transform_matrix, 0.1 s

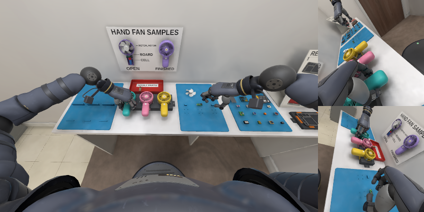R 397 -250 126, 0 0 -100, 61 79 0, 15, tips 18 26 106, 17 68 108, 6 43 74, -10 40 66, -21 39 60. L 447 158 46, -1 1 -100, 7 100 1, 30, tips 23 -24 124, 24 -70 125, 9 -69 125, -10 -43 56, -22 -42 51. Base. Head -2 55. Camera 118 -2 522, 58 -2 -82, -4 -100 0
right matrix: -0.789 0.614 0.002 0.397 0.614 0.789 0.001 -0.250 0.000 0.002 -1.000 0.126; gripper: 0.015; thumb: 0.018 0.026 0.106; index: 0.017 0.068 0.108; middle: 0.006 0.043 0.074; ring: -0.010 0.040 0.066; little: -0.021 0.039 0.060
left matrix: -0.997 0.074 -0.010 0.447 0.074 0.997 0.008 0.158 0.011 0.007 -1.000 0.046; gripper: 0.030; thumb: 0.023 -0.024 0.124; index: 0.024 -0.070 0.125; middle: 0.009 -0.069 0.125; ring: -0.010 -0.043 0.056; little: -0.022 -0.042 0.051
base: 0.000 0.000 0.000
head: -0.035 0.960

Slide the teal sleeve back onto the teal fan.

right matrix: -0.789 0.614 -0.002 0.399 0.614 0.789 0.002 -0.251 0.002 0.001 -1.000 0.124; thumb: 0.018 0.027 0.105; index: 0.017 0.068 0.107; ring: -0.010 0.040 0.065
left matrix: -0.998 0.058 -0.001 0.448 0.058 0.998 0.006 0.158 0.001 0.006 -1.000 0.045; gripper: 0.021; thumb: 0.022 -0.023 0.124; index: 0.024 -0.071 0.125; middle: 0.008 -0.069 0.125; ring: -0.011 -0.042 0.056
head: -0.033 0.958
